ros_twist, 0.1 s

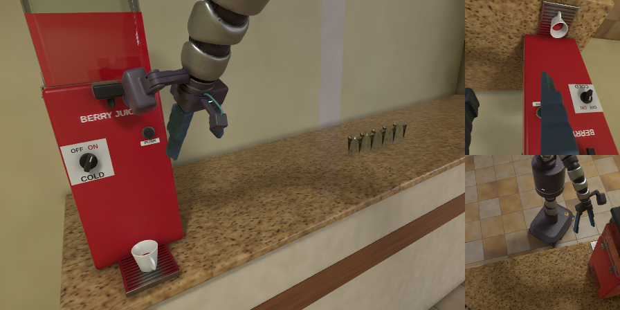R 387 596 1316, 27 52 -81, -89 45 -1, 116. Camera -156 280 1514, 89 29 -34, 28 -96 -8

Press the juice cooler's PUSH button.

twist: {linear: {x: -0.010, y: -0.018, z: -0.004}, angular: {x: -0.41, y: 0.18, z: 0.08}}
gripper: {position: 0.116}
